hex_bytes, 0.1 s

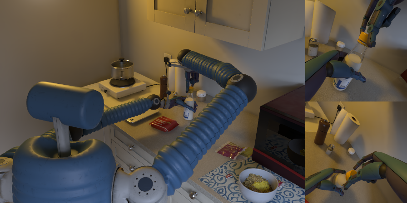R 198 755 1672, 0 100 0, 51 0 86, 32, tips 16 8 144, 15 75 142, 6 36 79, -9 31 70. L 222 871 1640, 88 34 -33, -35 1 -94, 32, tips 14 -25 147, 23 -76 140, 6 -68 143, -10 -81 138. Camera 951, -1 45 89, 100 1 0

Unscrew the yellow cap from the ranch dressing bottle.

7FD800800800800801C3E7FC82A8058007D98007FE7F18108008008008018018037FF800800E6C800800800800800800800800800800800800
